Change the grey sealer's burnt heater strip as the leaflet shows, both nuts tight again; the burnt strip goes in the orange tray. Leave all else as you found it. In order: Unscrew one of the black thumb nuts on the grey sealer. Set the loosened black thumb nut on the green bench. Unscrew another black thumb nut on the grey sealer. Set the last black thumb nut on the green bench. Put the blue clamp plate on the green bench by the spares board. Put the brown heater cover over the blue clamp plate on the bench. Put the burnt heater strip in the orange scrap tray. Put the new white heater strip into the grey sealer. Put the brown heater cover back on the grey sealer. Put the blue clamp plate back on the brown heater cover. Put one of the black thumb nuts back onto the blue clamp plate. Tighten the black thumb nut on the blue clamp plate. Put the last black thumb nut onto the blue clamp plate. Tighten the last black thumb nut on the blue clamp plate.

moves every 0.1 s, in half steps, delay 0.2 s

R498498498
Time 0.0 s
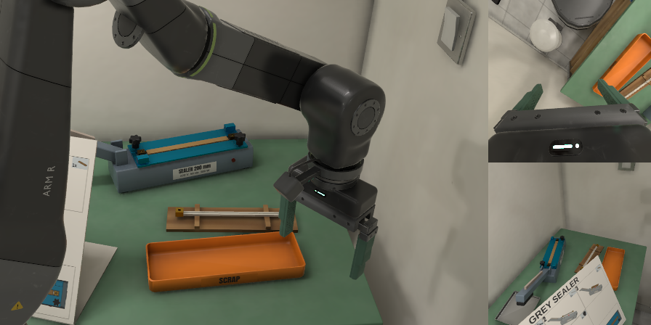C534 R535644406500600500426500567110e465532376

hold
B500500502
B500499504
R498500500 B501499506
B501499507
B501499509
B501499511
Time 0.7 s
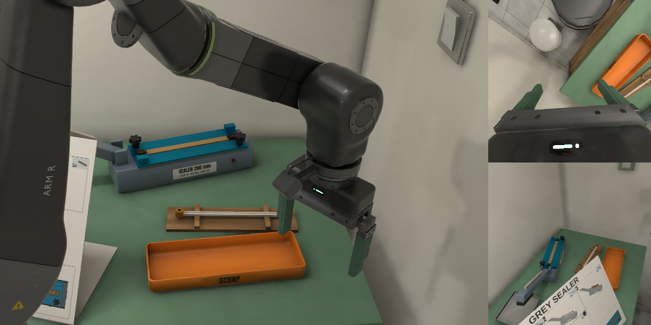C534 R534644408500600500425500566110e465532376

B501498512
B501498513
B501498514
B501498515
B501498516
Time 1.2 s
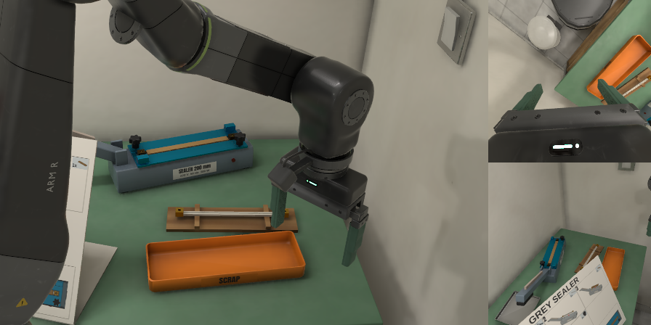C534 R532644413500600500422500562110e464532378

B501498517
B502497517
B502497517
B501498517
B501498516
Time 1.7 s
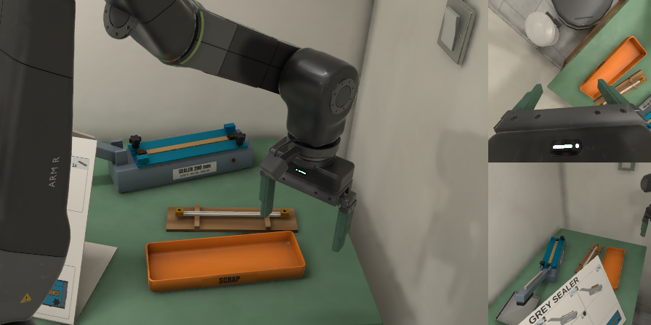C534 R529644420500600500418500557110e464532380

B501498516
B501498515
B501498514
B501498513
B501498512
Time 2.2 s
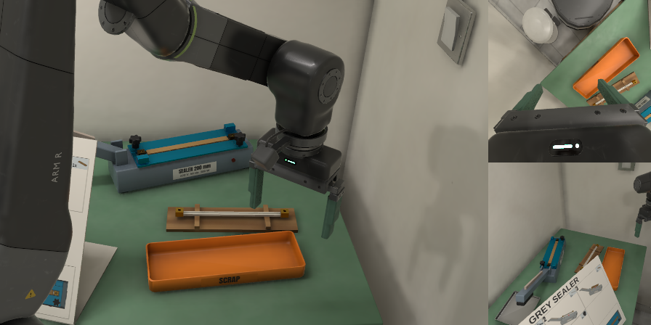C534 R525644425500600500415500552110e462532382

B501498511
B501499509
B501499508
B501499506
B500500504
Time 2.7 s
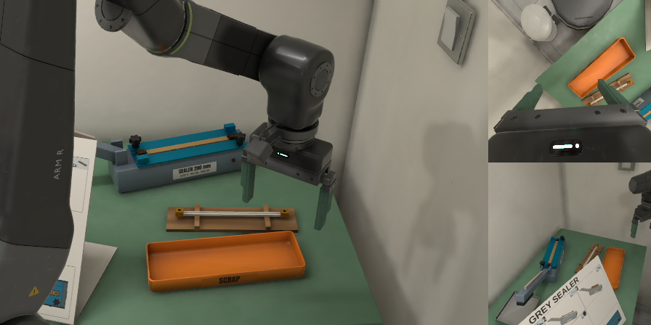C534 R523644429500600500413500549110e462532383

hold
hold
B500499501
hold
B501500502
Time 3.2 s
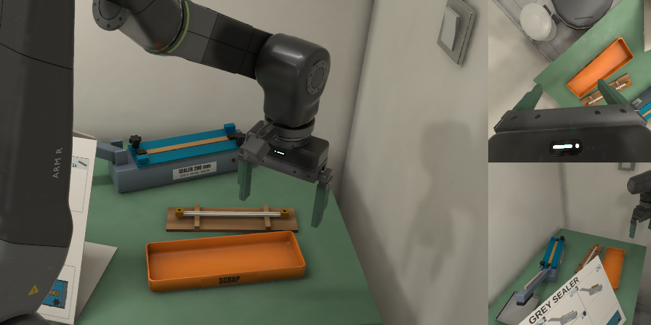C534 R522644430500600500412500548110e462532384

B501500504
B500499505
B500499505
R500498498 B501499505
B501499506
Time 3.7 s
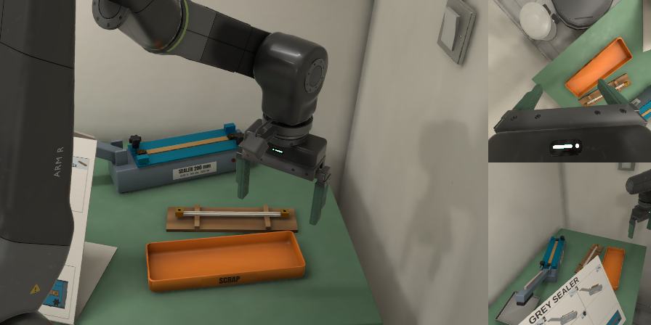C534 R521644431500600500412500547110e461532384

B500499507
B500499508
B501499508
B501499508
B501499508
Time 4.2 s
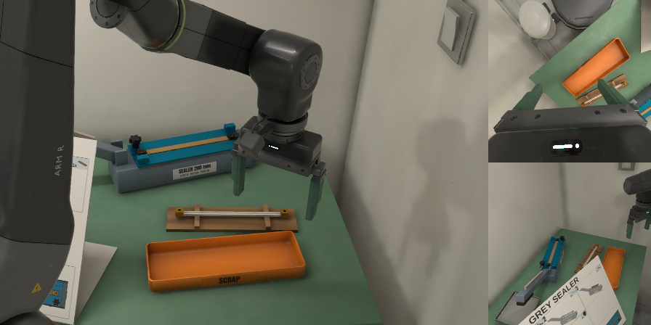C534 R519644433500600500410500544110e461532385

B501499508
B500499508
B500499509
B501499509
B501499508
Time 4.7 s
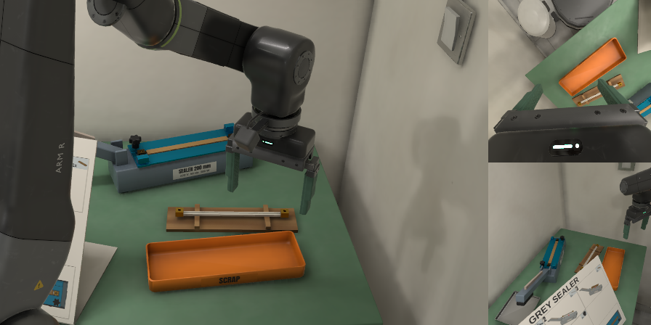C534 R517644436500600500409500541110e460532386

B501499507
B501499507
B500499507
B500500500
hold
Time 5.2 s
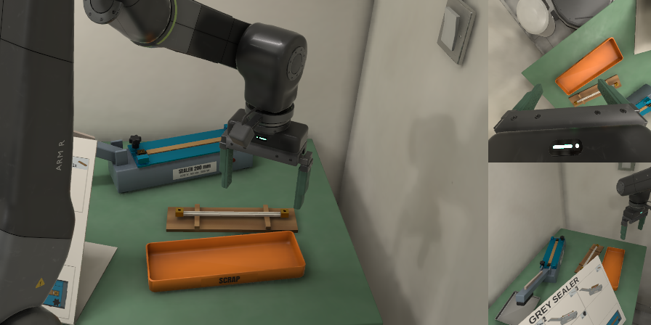C534 R515644439500600500408500539110e460532387

hold
hold
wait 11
R498498502500502500460
R498492516500508500460
R497488535500516500460
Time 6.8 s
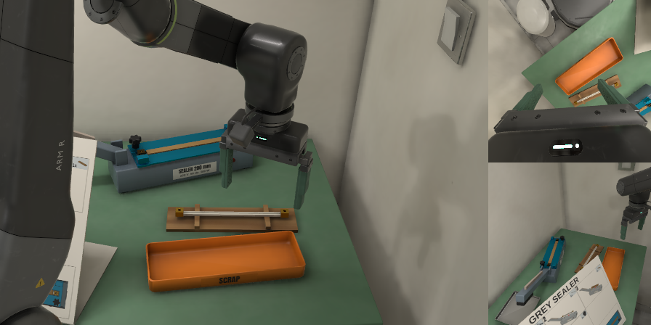C534 R515644439500600500408500539110e460532387

R495486563500532500500
R493484590500550500460
R492490606500568500460
R493496614500582500470
R493502616502592500500
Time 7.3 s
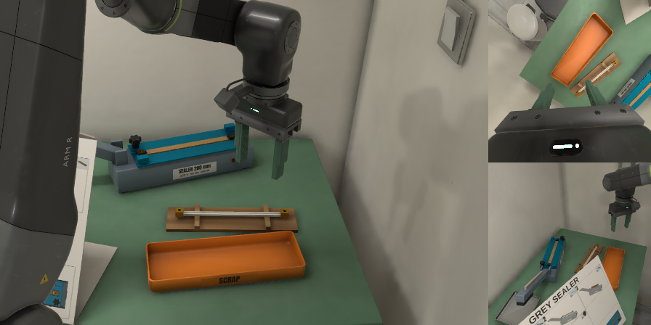C534 R514640459500600499430500572040e461536398

R493508614502598500500
R493512614502602500500
R495518614502604500500
R494526612502604500500
R494532610502602500500
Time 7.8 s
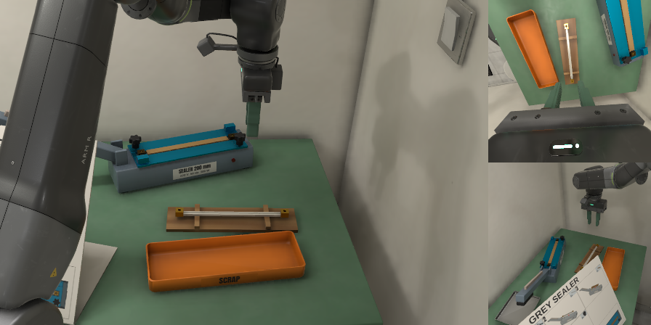C534 R512642489500600500508500600031e464546415

R494538608500598500500
R493546604500594500500
R495558600502584498500
R495564590502574498500
R496564569502556500500
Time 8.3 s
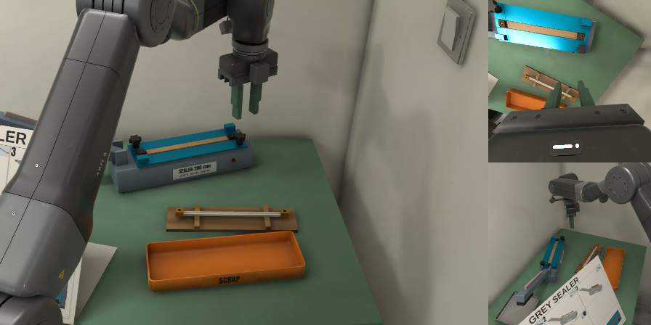C534 R509655522500600499589500546031e467575443

R497556549502538500500
R500540524502520500500
R501524506
R502510498
hold
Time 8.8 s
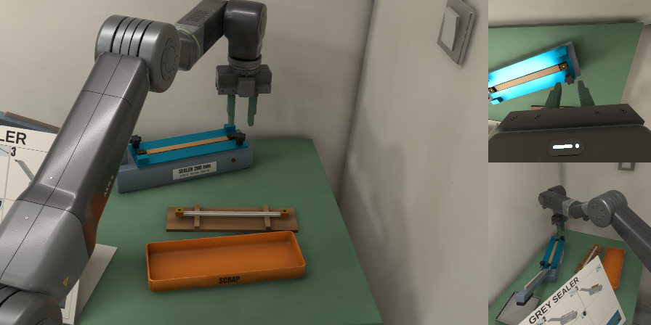C534 R509668534500600499599500516031e467593453

hold
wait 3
R499496496
hold
hold
hold
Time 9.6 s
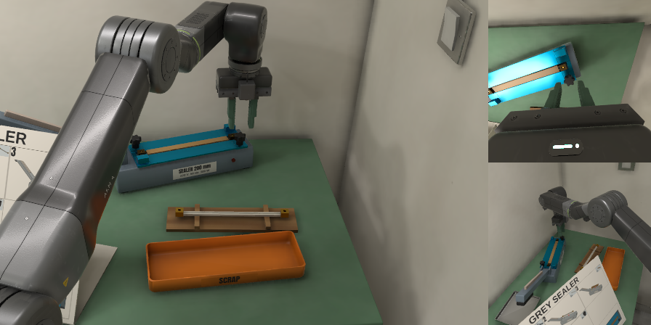C534 R509669534500600500599500516031e467593453

R498510498
R498520498
R498528500
R498530498
R500524498502500500500
R500514498
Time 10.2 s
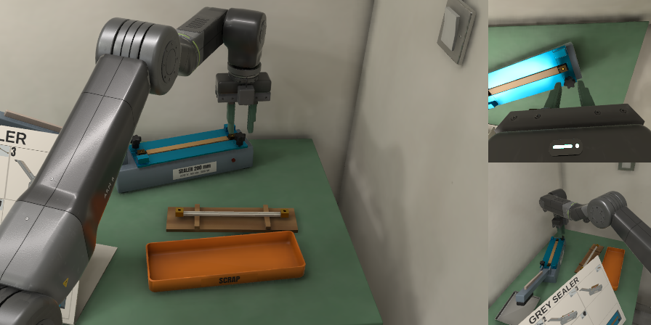C534 R508673534500600500599500516031e467594453

R500506498
hold
R500498498500500500468
hold
hold
hold
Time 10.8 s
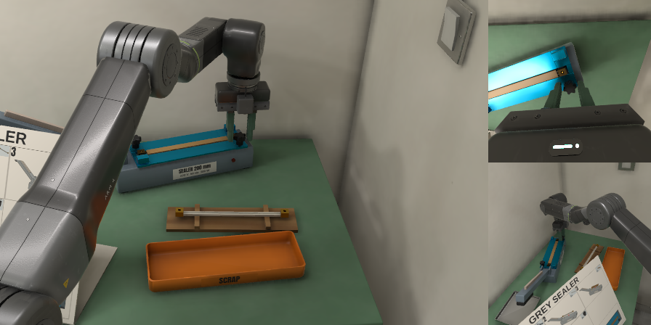C534 R508677534500600500599500516031e468595454

hold
hold
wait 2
R500498498500478500500
R500498498500450500500
R500498498500424500500
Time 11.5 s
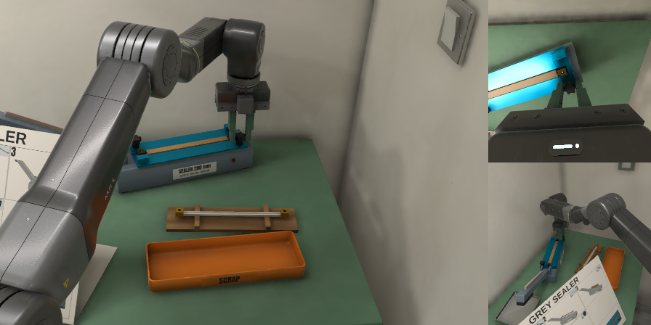C534 R509677534500600500599500516024e468595454

R500498498500404500500
R500498498500394500500
R500498498500394500500
R500498498500394500500
R500498498500392500500
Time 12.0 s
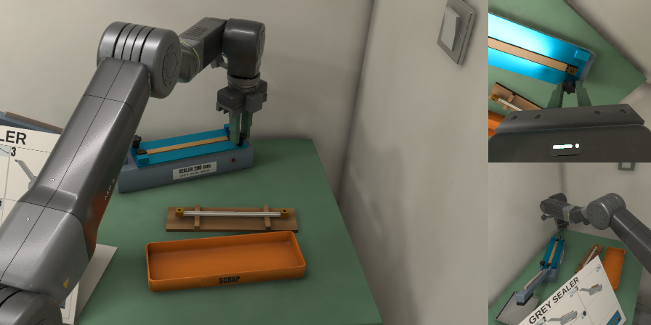C534 R508677534500600500552500586024e468595454

R500498498500392500500
R500498498500394500500
R500498498500394500500
R500498498500392500500
R500498498500392500500
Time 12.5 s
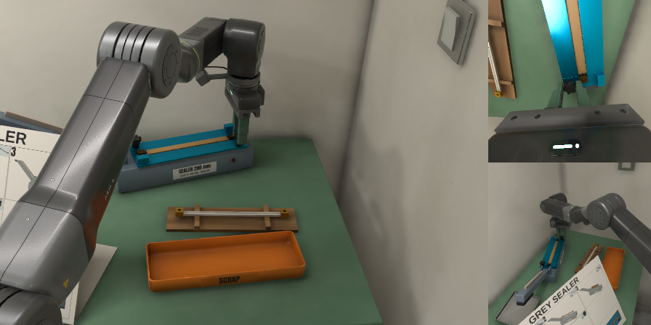C534 R508677534500600500462500593024e468595454

R500500498500394500500
R500500498500394500500
R500500498500394500500
R500500498500392500500
R498500498500392500500
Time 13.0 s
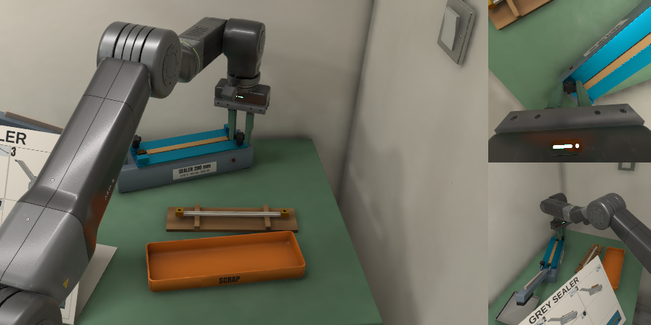C534 R509677534500600500401500515024e468595454

R498500498500394500500
R498500498500394500500
R498500498500392500500
R498500498500392500500
R498500498500394500500
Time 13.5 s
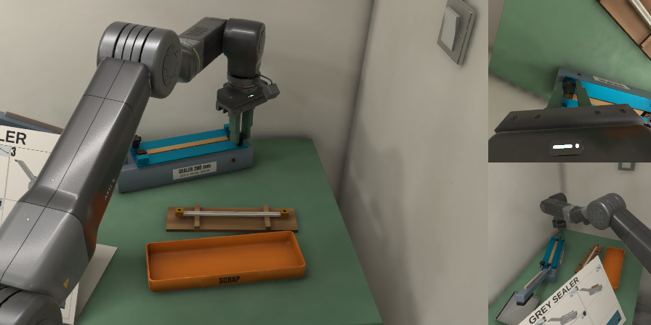C534 R509677534500600500436500423024e468595454

R498500498500394500500
R498500498500392500500
R498500498500396500500
R498500498500416500500
R498500498500440500510
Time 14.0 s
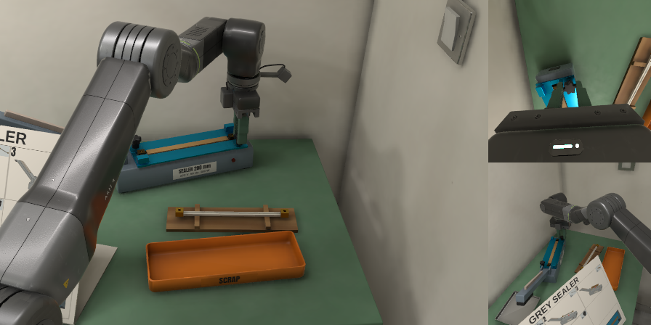C534 R509677534500600500543500410024e468595454

R498500498500468500508
hold
hold
hold
hold
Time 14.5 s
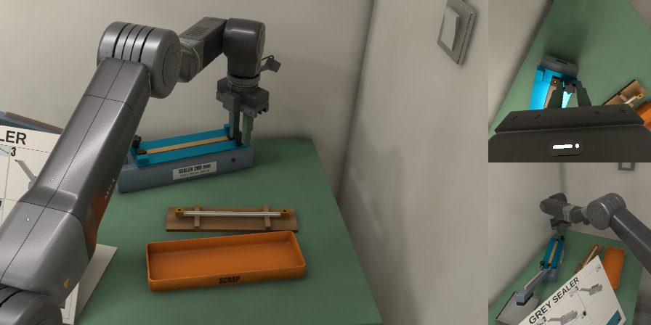C534 R508677534500600500574500432029e467595454

R502498498500504500500
R502498498500524500500
R499498496500548500500
R499498496500574500500
R500498498500596500500
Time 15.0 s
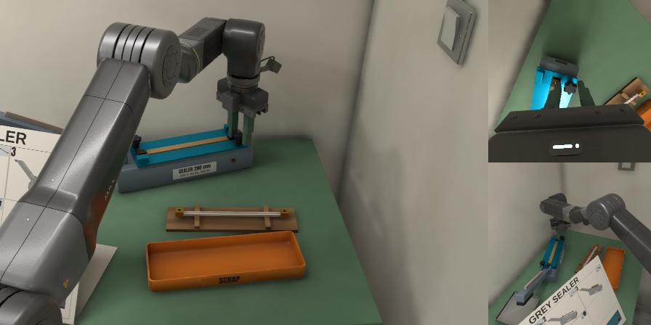C534 R508678534500600500564500423032e468596454

R500498498500606500500
R500498498500606500500
R500498498500606500500
R500498498500608500500
R500498498500608500500
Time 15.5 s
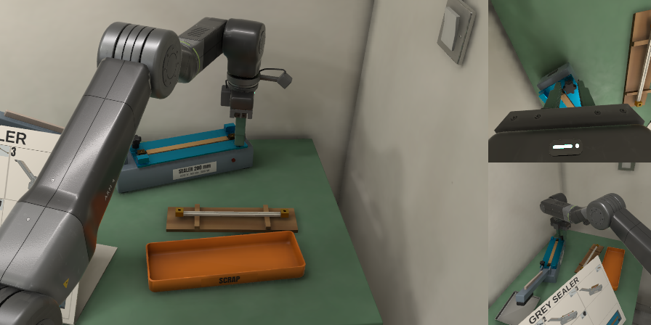C534 R508677534500600500486500401032e468596454

R500498498500606500500
R500498498500606500500
R500498498500606500500
R497498496500606500500
R497498496500606500500
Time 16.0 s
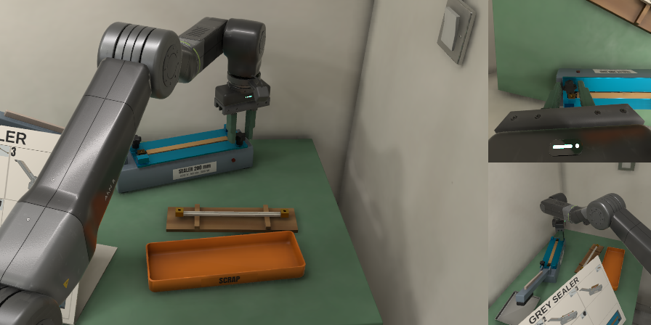C534 R509677534500600500404500471032e468596454

R500498498500608500500
R500498498500608500500
R500498498500606500500
R500498498500606500500
R500498498500606500500
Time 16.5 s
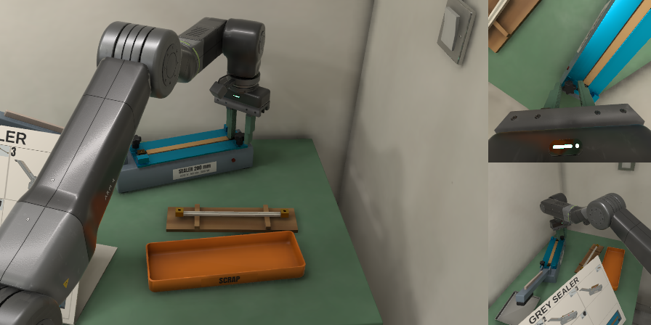C534 R508677534500600500426500568032e468595454

R500498498500608500500
R500498498500608500500
R500498498502606500500
R500498498502606500500
R500498498500606500500
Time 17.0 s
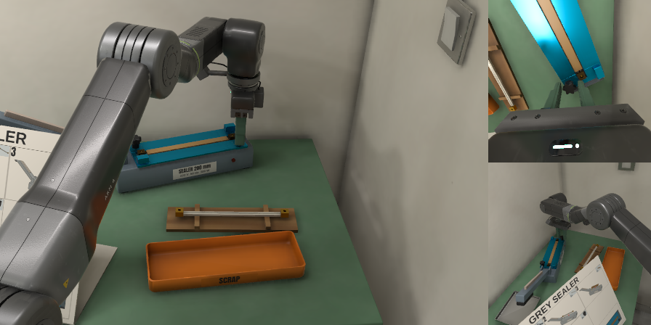C534 R508677534500600500520500598032e468595454

R500498498500606500500
R500498498500604500500
R500498498500584500500
R500500498500560500500
R500500498500532500500
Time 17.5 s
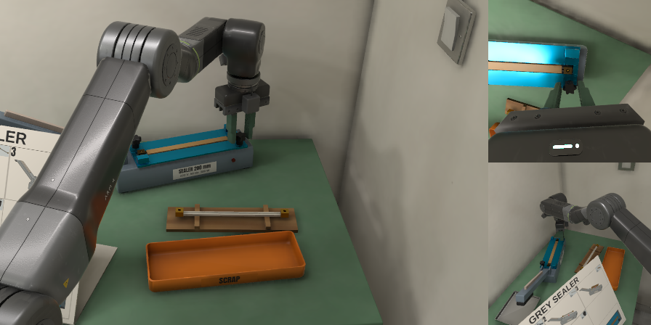C534 R508677534500600500593500536032e468596454

hold
hold
R499498496500500500468
hold
hold
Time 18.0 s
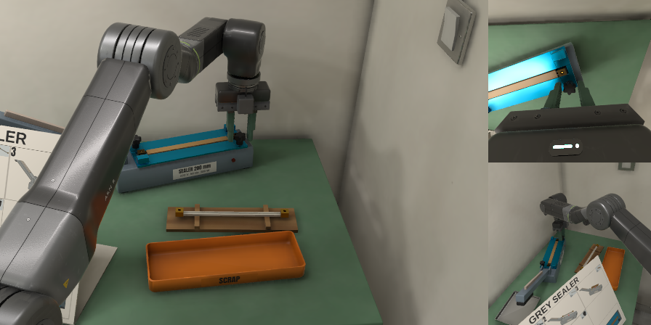C534 R508678534500600500599500516032e468596454

hold
hold
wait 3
R498498498502476500500
R498498498502450500500
R498498498500424500500
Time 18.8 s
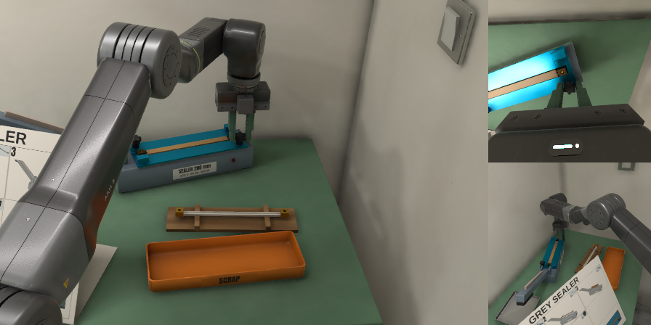C534 R509678534500600500598500519024e468595454

R500498498500404500500
R500498498500394500500
R498498498500392500500
R498498498500394500500
R498498498500394500500
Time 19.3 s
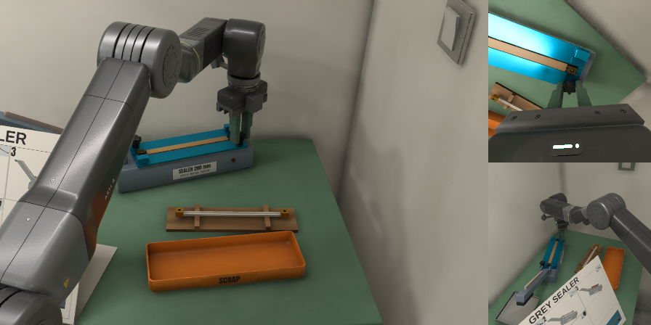C534 R509677534500600500551500586024e468595454

R498498498500392500500
R498498498500392500500
R498498498500394500500
R498498498500394500500
R498498498500394500500
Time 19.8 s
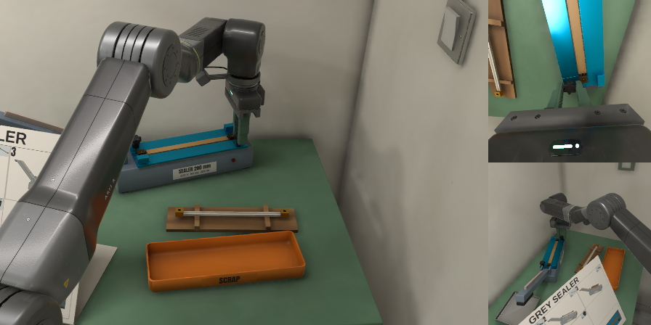C534 R509677534500600500453500588024e468595454

R498498498500392500500
R498498498500392500500
R498498498500394500500
R500498498500394500500
R500498498500392500500
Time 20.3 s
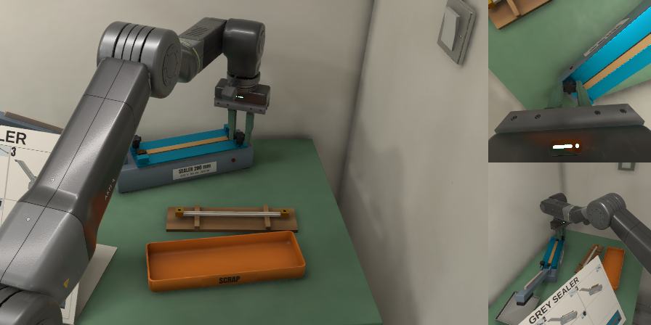C534 R509677534500600500401500515024e468595454

R500498498500392500500
R498498498500394500500
R498498498500394500500
R500498498500392500500
R500498498500392500500
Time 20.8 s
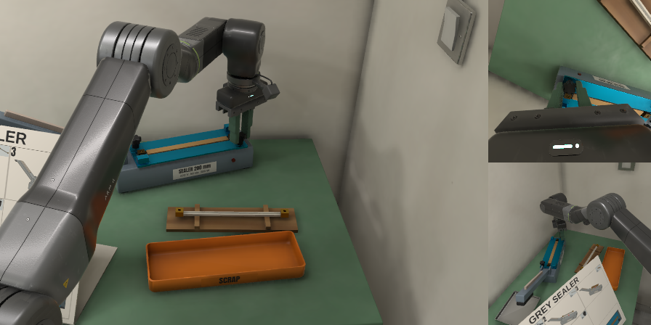C534 R508677534500600500445500417024e468595454

R500498498500394500500
R500498498500394500500
R500498498500398500500
R500500498500416500500
R500500498500440500510
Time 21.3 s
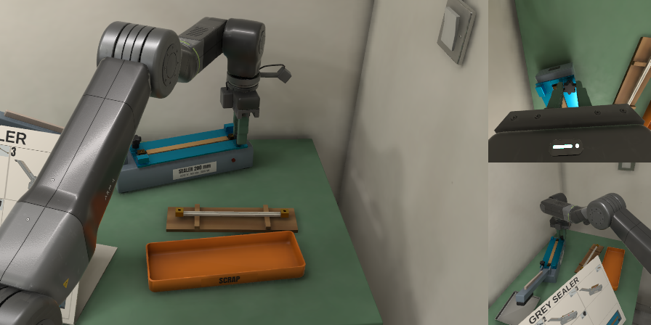C534 R508677534500600500543500410024e468595454

R500500498500468500508
hold
hold
R500496498500504500500
R500496498500522500500
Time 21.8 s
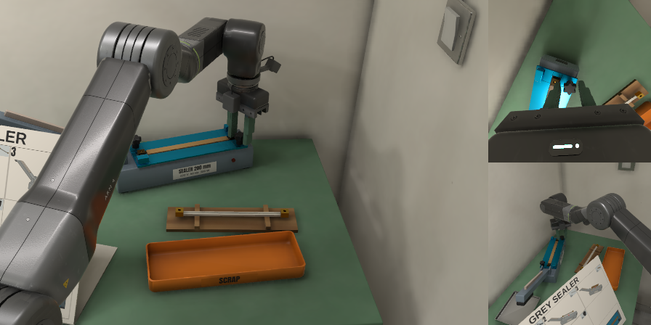C534 R508678534500600500574500432034e468596454

R500498498500546500500
R498500498500576500500
R497498496500598500500
R499498496500604500500
R500498498500606500500
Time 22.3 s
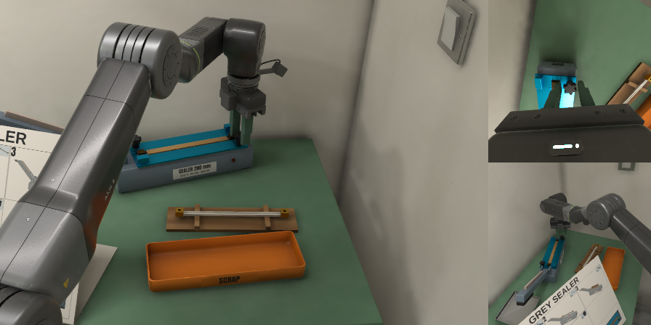C534 R508677534500600500545500411032e468596454

R500498498500608500500
R500498498500608500500
R500498498500606500500
R500498498500606500500
R500498498500606500500
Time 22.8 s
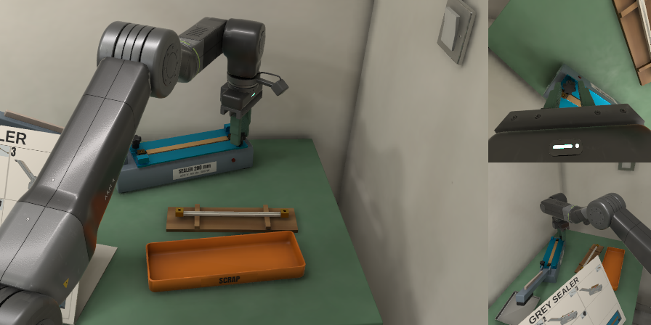C534 R508677534500600500447500415032e468595454

R500498498500606500500
R500498498500608500500
R500498498500608500500
R500498498500606500500
R500498498500606500500
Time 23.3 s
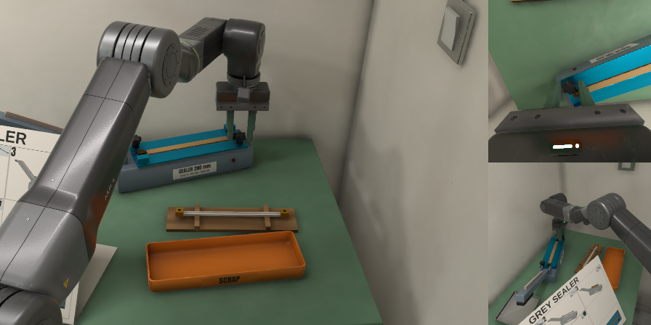C534 R508677534500600500401500512032e468595454

R500498498500606500500
R500498498500606500500
R500498498500608500500
R499500496500608500500
R499500496502606500500
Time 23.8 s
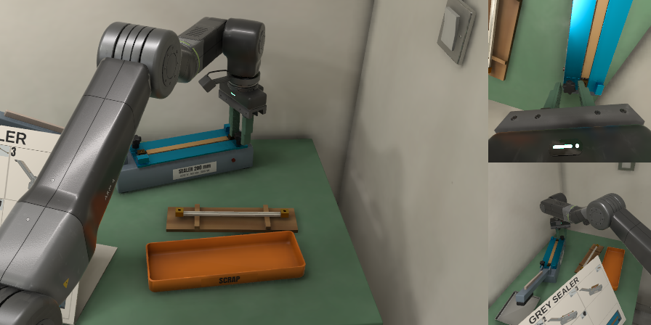C534 R509677534500600500450500587032e468596454

R500498498502606500500
R498496498500606500500
R498498498500606500500
R500498498500608500500
R500498498500604500500
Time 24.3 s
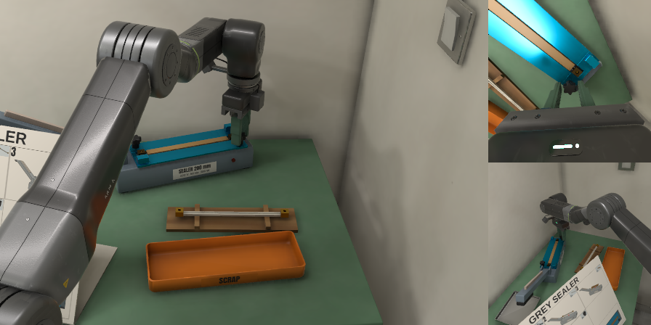C534 R508677534500600500558500582032e467595454

R500498498502584500500
R500498498502560500500
R500498498500532500500
hold
hold
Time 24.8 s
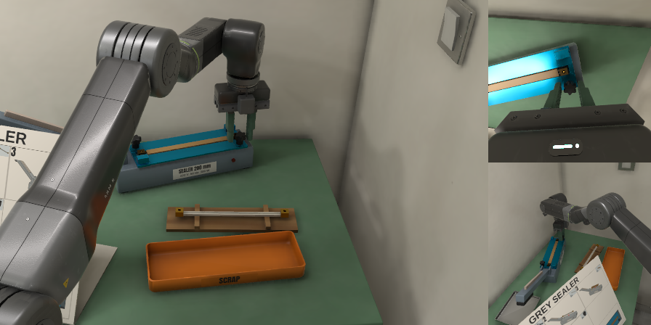C534 R508677534500600500598500517032e468595454

R500498498500500500468
hold
hold
hold
hold
hold
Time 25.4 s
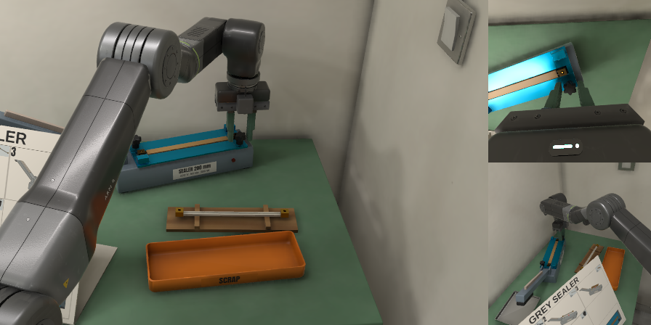C534 R508677534500600500599500516024e468596454

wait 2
R499498496500476500500
R499498496500450500500
R499498496500424500500
R499498496500402500500
R500498498500394500500
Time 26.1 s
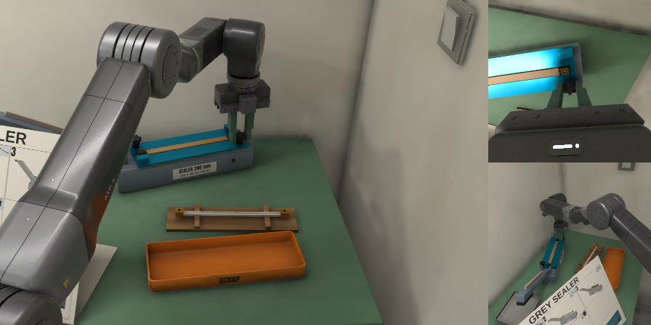C534 R508677534500600500587500549024e468595454

R500498498500392500500
R500498498500392500500
R500498498500394500500
R500498498500394500500
R500498498500392500500
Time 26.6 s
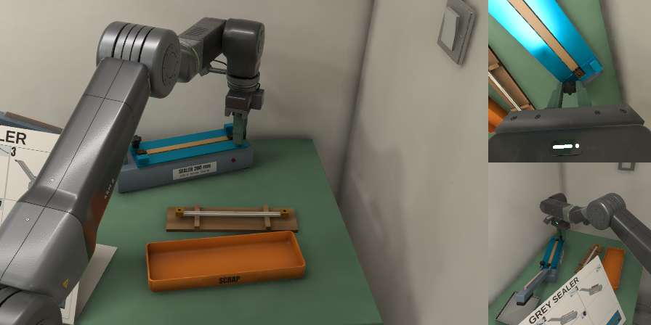C534 R508677534500600500513500599024e467595454

R500498498500392500500
R500498498500394500500
R500498498500394500500
R500498498500392500500
R500498500500392500500
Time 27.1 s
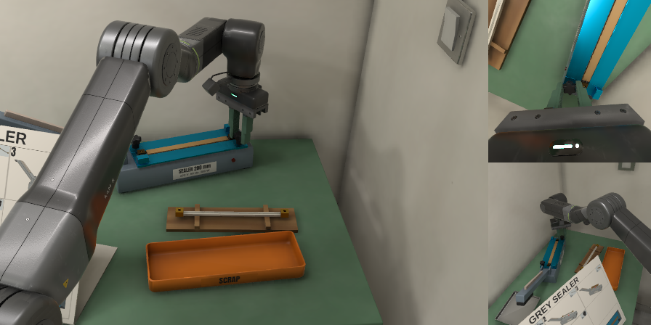C534 R508677534500600500422500562024e468595453

R500498500500394500500
R500498500500394500500
R498498500500392500500
R498498500500392500500
R498500498500394500500
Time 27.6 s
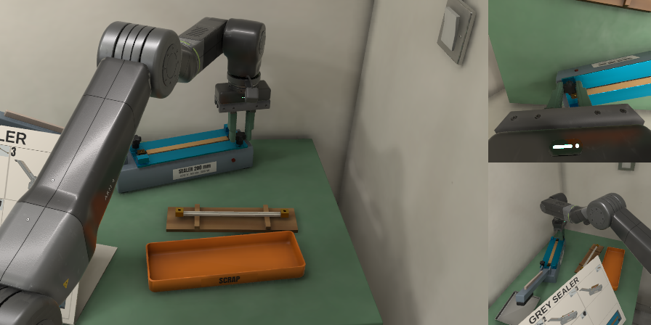C534 R509677534500600500411500455024e468595454

R498500498500394500500
R498500498500392500500
R498500498500392500500
R498500498500394500500
R498500498500394500500
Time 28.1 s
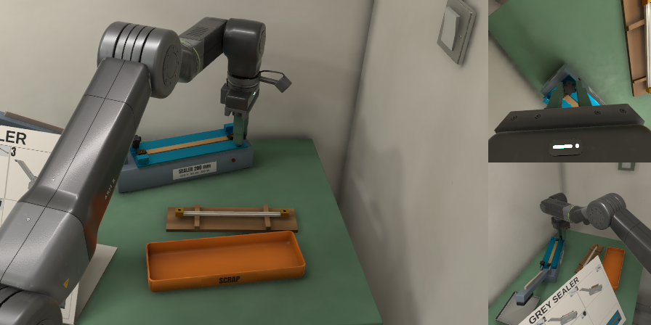C534 R509677534500600500494500400024e468595454

R498500498500396500500
R498500498500416500500
R498500498500440500510
R498500498500468500508
hold
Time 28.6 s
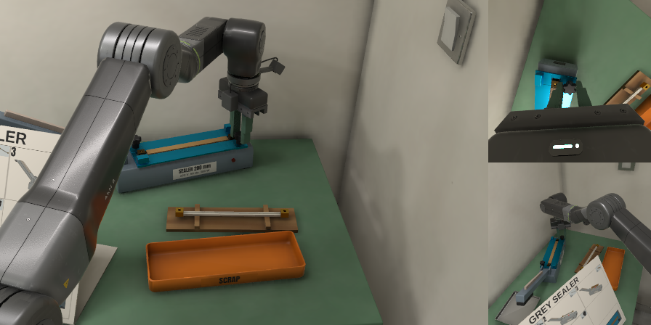C534 R509677534500600500571500429024e468596454

hold
R499498496500504500500
R499498496502522500500
R500496498502548500500
R502496498500576500500
